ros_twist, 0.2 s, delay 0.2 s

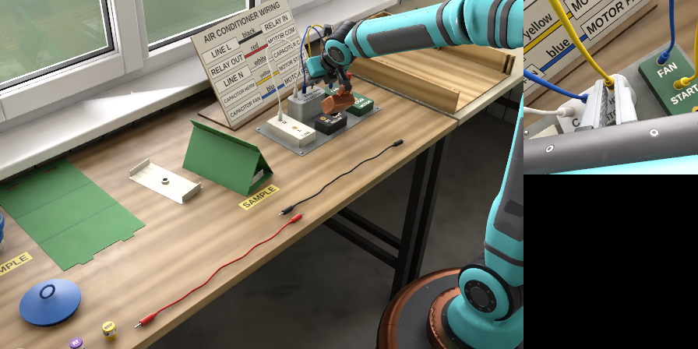R 699 -219 95, 56 -32 -76, -49 -87 0, 11. Base. Camera -52 1072 885, 47 -65 -60, -81 -58 0

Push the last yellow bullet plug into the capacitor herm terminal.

twist: {linear: {x: -0.001, y: 0.001, z: -0.023}, angular: {x: 0.00, y: 0.00, z: 0.00}}
gripper: {position: 0.000}
cmd_vel: {linear: {x: 0.000, y: 0.000}, angular: {z: 0.00}}
